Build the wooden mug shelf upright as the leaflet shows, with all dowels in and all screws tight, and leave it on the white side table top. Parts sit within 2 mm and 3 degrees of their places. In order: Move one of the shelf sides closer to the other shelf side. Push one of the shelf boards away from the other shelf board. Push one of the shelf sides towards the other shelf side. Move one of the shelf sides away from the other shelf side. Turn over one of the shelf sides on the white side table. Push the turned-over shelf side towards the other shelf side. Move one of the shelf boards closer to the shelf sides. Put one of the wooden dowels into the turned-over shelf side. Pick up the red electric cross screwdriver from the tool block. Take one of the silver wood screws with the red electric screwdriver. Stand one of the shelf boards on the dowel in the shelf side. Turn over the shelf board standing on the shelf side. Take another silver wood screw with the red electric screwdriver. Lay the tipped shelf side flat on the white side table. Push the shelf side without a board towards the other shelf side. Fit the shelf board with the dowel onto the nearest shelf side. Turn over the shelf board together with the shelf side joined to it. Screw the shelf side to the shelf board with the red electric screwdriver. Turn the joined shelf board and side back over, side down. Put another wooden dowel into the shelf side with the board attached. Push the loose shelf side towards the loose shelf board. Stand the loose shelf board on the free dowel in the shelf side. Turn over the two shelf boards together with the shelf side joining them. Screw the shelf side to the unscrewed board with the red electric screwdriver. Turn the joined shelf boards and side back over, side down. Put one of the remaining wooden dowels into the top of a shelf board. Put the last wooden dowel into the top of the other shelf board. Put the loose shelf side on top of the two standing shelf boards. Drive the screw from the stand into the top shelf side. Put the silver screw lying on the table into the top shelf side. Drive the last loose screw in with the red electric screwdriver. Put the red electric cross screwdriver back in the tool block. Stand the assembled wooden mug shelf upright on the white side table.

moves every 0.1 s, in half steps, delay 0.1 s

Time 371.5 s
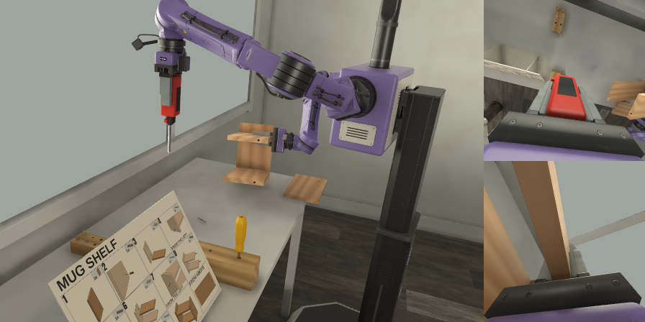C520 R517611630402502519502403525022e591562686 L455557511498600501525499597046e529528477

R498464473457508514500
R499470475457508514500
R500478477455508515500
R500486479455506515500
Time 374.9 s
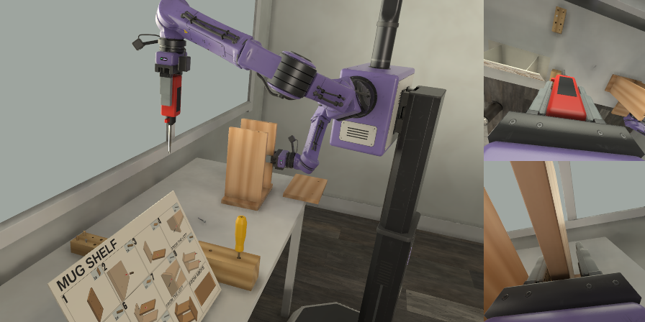C520 R524635647405501530530500595044e605581689 L455557511498600501525499597046e529528477

R586496473
R619492458502502496500e550530510
R623484449510504494500e554538505
R597472443521508488500
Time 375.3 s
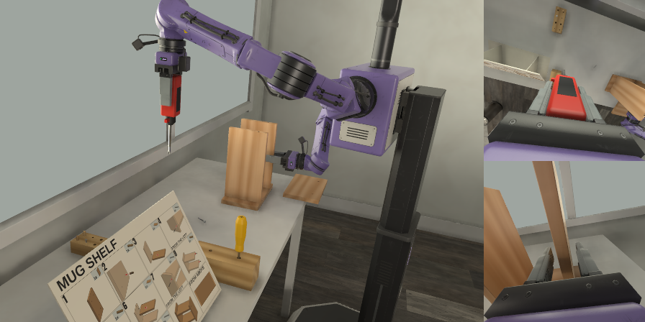C520 R536634642405502531531499595044e609582690 L455557511498600501525499597046e529528477

R562460440529512483500
R530454441535516477500
R512450442539518475500
R503448445539516472500
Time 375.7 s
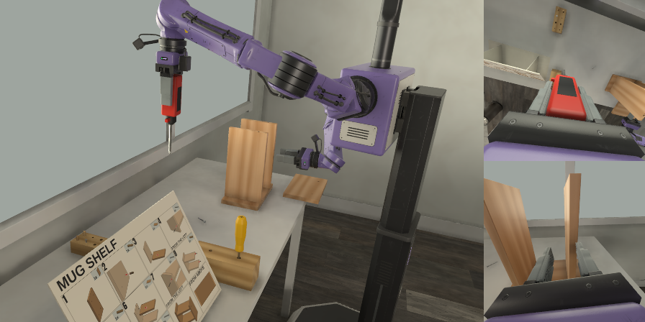C520 R546628633407506537536481591044e614589688 L455557511498600501525499597046e529528477

R496440446539514472500
R478424455536510474500
R458410464531504475500
R434398483520496479500
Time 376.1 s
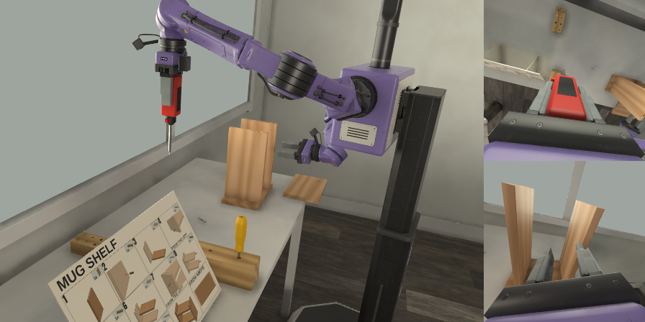C520 R545618625412511546538457582044e613597681 L455557511498600501525499597046e529528477

R418396499511490484500e450452513
R407398515499484491500e456428535
R404402526490480494500e475422547
R403406536483476498500e495422554
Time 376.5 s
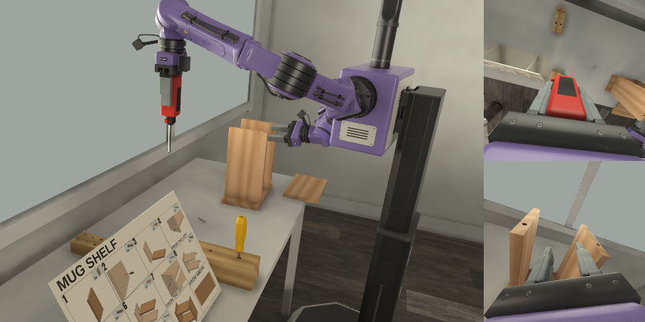C520 R531602624411517543529449581044e605592681 L455557511498600501525499597046e529528477

R400408540478474499500e514432555
R398412544477472500500e525442550
R396414545476470498500e528450544
R396418540476464495500
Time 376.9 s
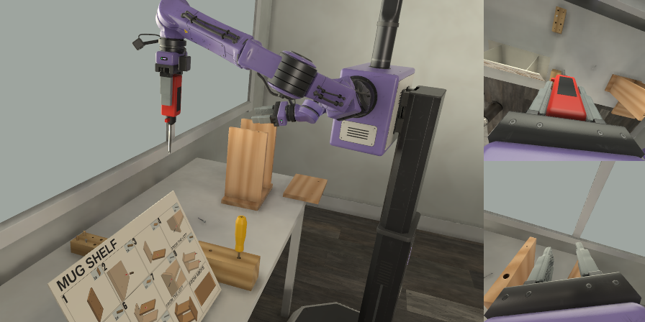C520 R515587631406521528517458589044e605581689 L455557511498600501525499597046e529528477

R401420533479460492500
R416434519485458486500
R434448506493456481500
R461470488503458477500
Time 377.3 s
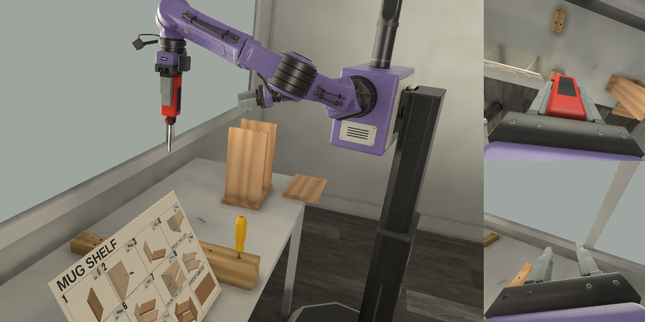C520 R500576635404529506496466594044e607573694 L455557511498600501525499597046e529528477

R481490476511460475500
R503510466517462474500
R515522459522464473500
R525530455525466471500
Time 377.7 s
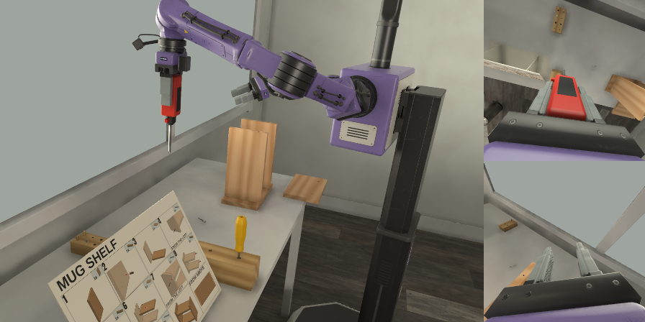C520 R496574631410542488471463588044e606565695 L455557511498600501525499597046e529528477

R528532453525468471500e478464494
R530534452527468470500
R529532455526470473500
R522522466518478480500
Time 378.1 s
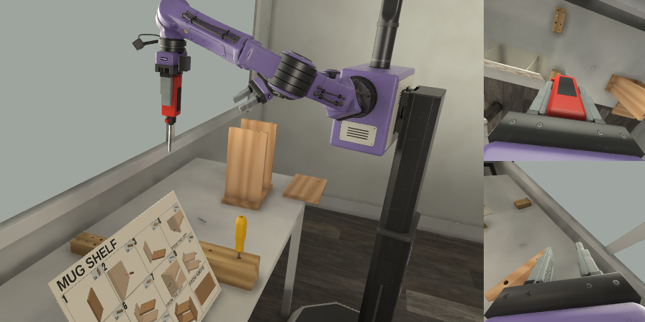C520 R500580624421558480450458575044e603558695 L455557511498600501525499597046e529528477

hold
R506506494504494495500
hold
R501500502
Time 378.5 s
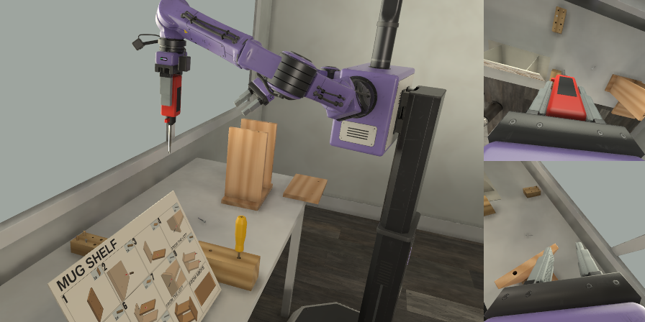C520 R502582620427564478441457568044e600555694 L455557511498600501525499597046e529528477

hold
B499500502
B496500508
B492500518
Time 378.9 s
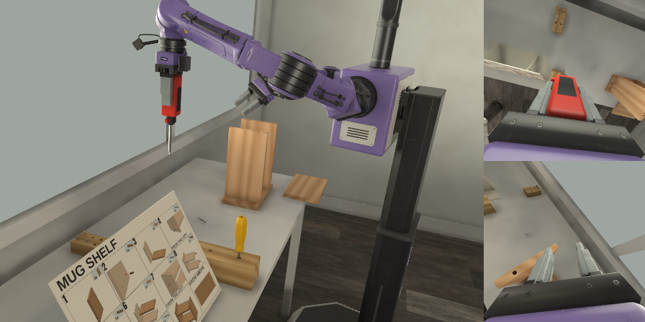C520 R502582620427564477441457568044e600555694 L455557511498600501525499597046e529528477

B487500529
L506496494 B483499538
R506496495 L507496492 B479499547
R505498496 B475499554
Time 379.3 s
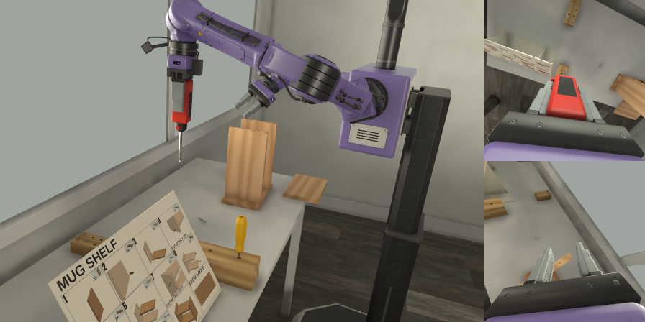C520 R503582606429564471435457562044e595555689 L467557493498600501516500599046e541528468

B472498561
R504498499 B469498568
B467498573
L506496498 B465498576
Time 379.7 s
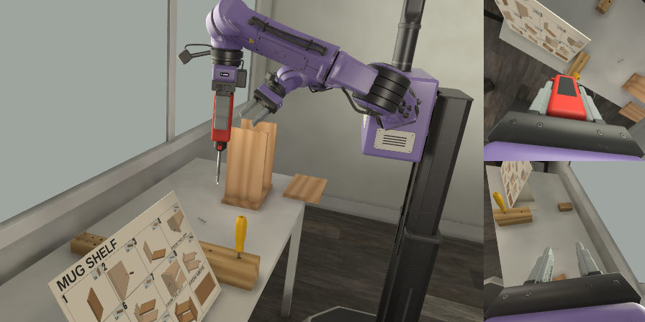C520 R510582577436564458424457549044e585555677 L495557459498600501497499600046e571528450

L504494499500498500500 B463497581
R502498502 L504496501 B462497583
B462497583
R502498502 B462497582
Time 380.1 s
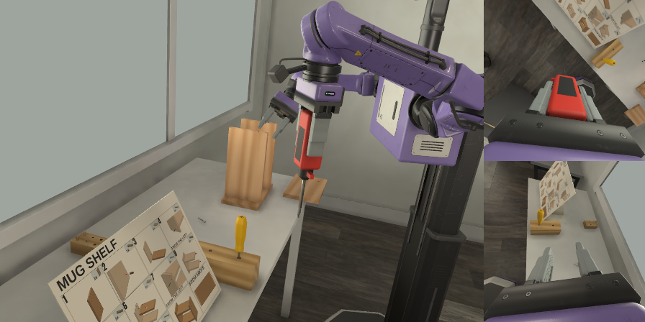C520 R526582544447564444415456530044e575555659 L540557425498600500473499596046e615528434

B463497581
B464497578
B466497575
B468498570
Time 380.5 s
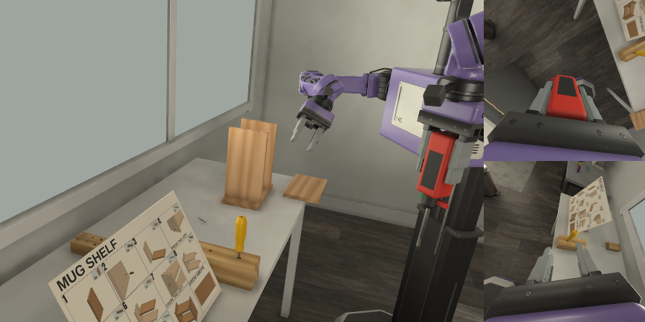C520 R550582515462564434410456509044e570555638 L591557403498600500451499587046e662529430

R499500504 B470498563
B473498556
L496496505 B477498550
B482499541
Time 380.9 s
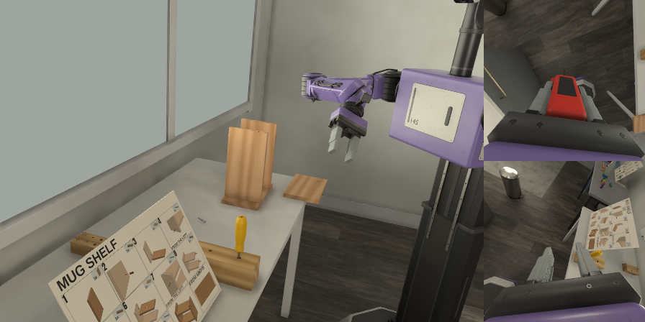C520 R573582498475564428410456492044e570555621 L634557395498600499436499577046e700529434

R497500503 B486499532
L493498501 B489499523
R494500503 B493499514
R495500504 L494496503500502500500 B499499505
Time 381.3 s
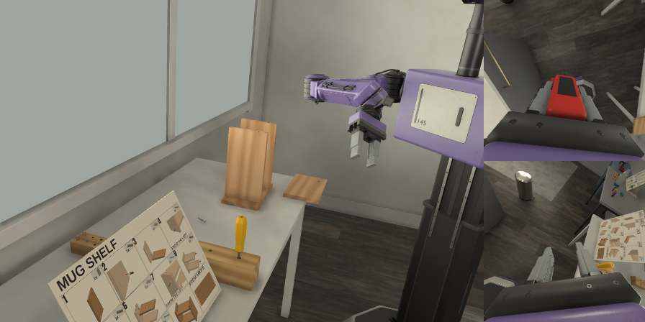C520 R584582491481564426411456485044e571555613 L653557394498600499429499571046e719529440

B506499501
B514499500
B522499500
B530499500
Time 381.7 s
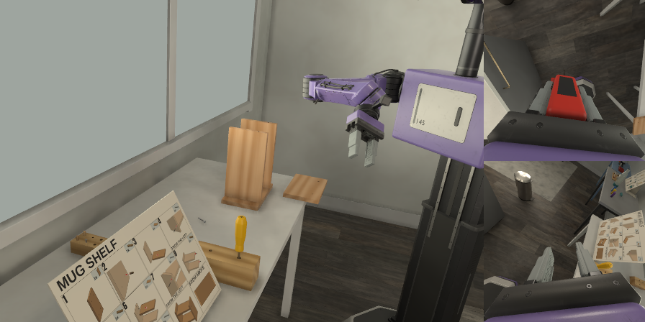C520 R580581491480564426411456486044e569555612 L649556394498600499430499572046e717528439

B537500501
B544500500
B550500497
B556500495
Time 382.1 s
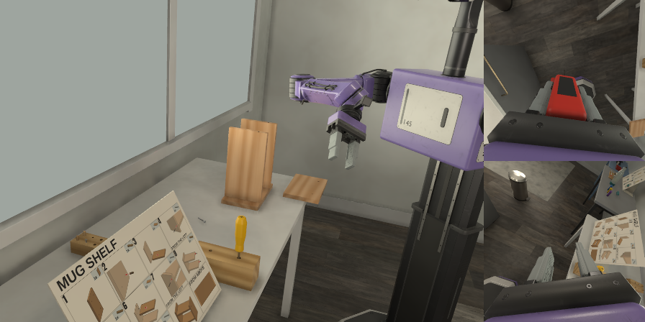C520 R565582484480564426411456487044e557555607 L632557386498600499431499573046e702528432

B561500495
B565500494
B568500493
B571500492
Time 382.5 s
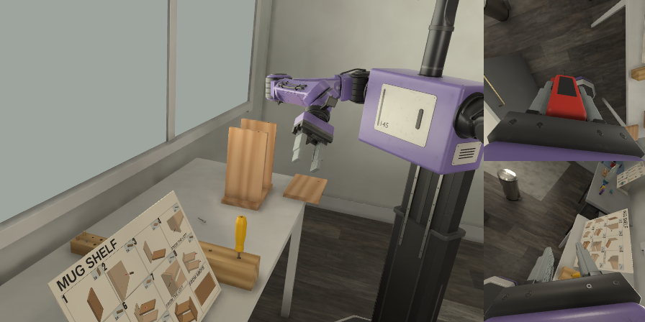C520 R540582475478564427411456488044e535555598 L605557375498600499433499574046e677528420

B573500491
B574500490
B574499490
B573499490
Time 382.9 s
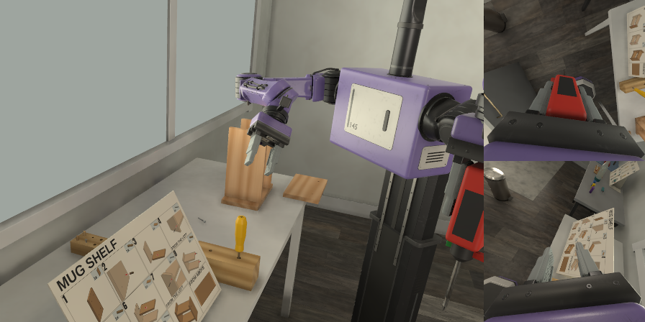C520 R510582464476564427410456491044e509555587 L573557363498600499435499576046e646528406

B571500491
B568500492
B564500491
B560500491
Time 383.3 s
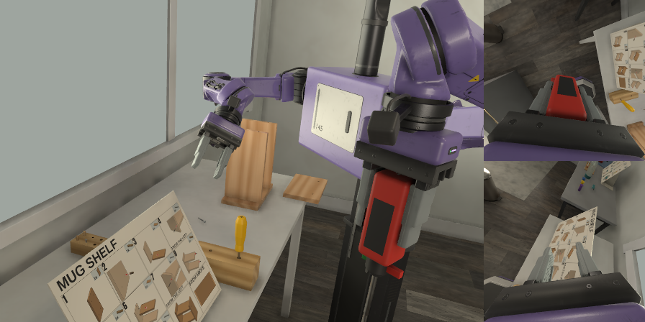C520 R481582455475564428410457493044e483555578 L541557352498600500437499578046e615528393

R503498503 B555500492
B549500492
B542500494
B535500495
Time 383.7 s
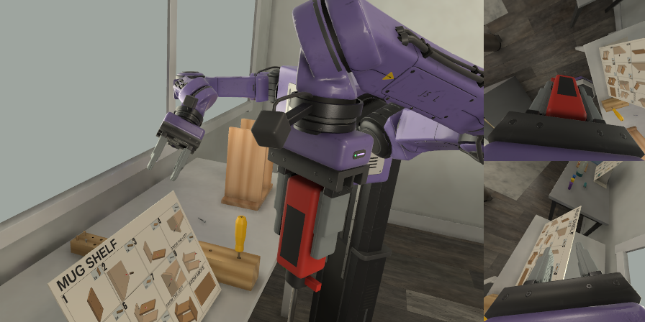C520 R458582449473564428410457495044e462555572 L516557345498600500438499579046e591528384

B527500496
B520500497
B512500498
hold
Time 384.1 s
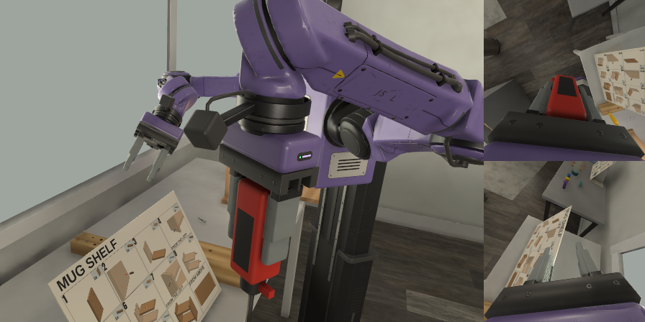C520 R448582446472564429410457496044e451555568 L505557341498600500439499579046e578528379

hold
hold
hold
hold
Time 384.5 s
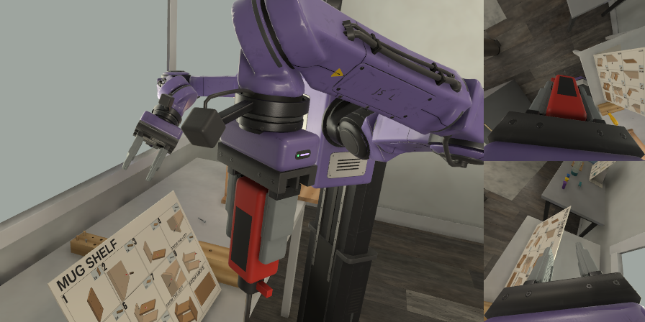C520 R448582446472564429410456496044e450555568 L505557342498600500439499579046e576528378

hold
hold
hold
hold
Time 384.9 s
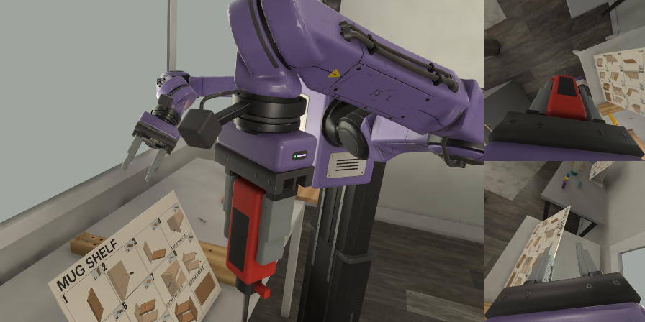C520 R448582446472564429410457496044e451555568 L504557341498600500439499579046e576528378

R480522529510490502477 L489496532
R457548554520478504500 L474496561
R436568576528470505500 L464496587
R430574586531468503500 L460494596
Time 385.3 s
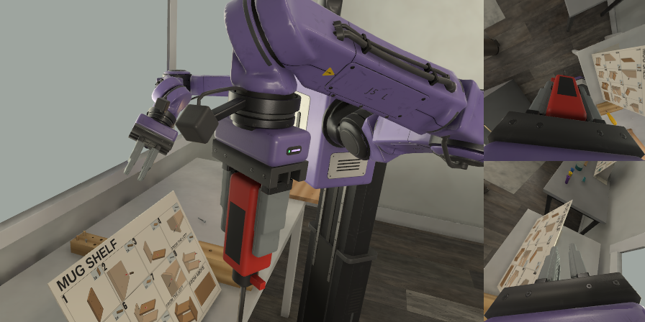C520 R444586450476569431411456487021e451555571 L502557346498600499439499579046e577528378

R429574588531466503500 L459494598
R432574587533466502500e509504538 L464494591
R432574585533466504500e507502526 L474496565
R432574585533466504500e505504519
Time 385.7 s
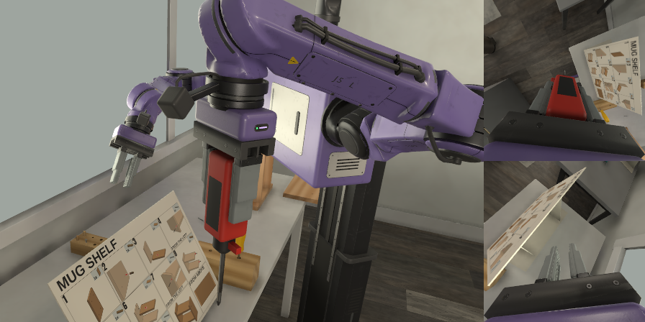C520 R433598464486579441417458464021e452554579 L496556362498600499439500579046e575528378

R432574587533466504500 L494498515
R431574589533466504500
R431572589533466504500
R431572589533466504500
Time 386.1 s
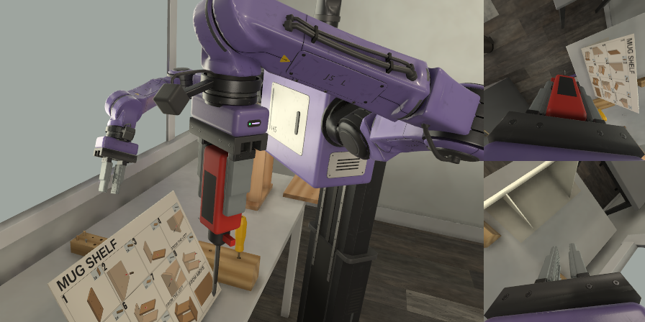C520 R422610478494589454426465442021e453555582 L495556365498600500439499579046e575527379

R429572588533466504500
R427572587533466504500
R426572589533466504500
R426572589535466505500
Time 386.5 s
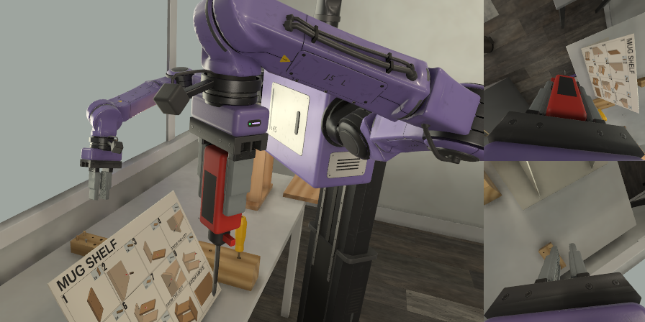C520 R410622492500595470440476424021e453554580 L495556365498600499439499580046e575527379

R428572590534466507500
R429576588532466506500
R432584585530468505500
R438594577528472505500
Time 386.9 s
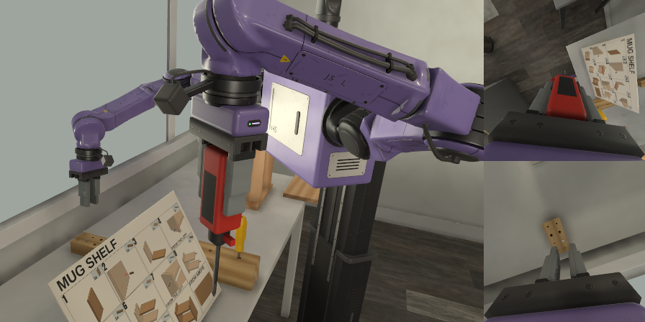C520 R398634507501599488456490411021e451555574 L495556365498600499439499579046e575527379

R455608555522478504500
R474614535
R487588516
hold
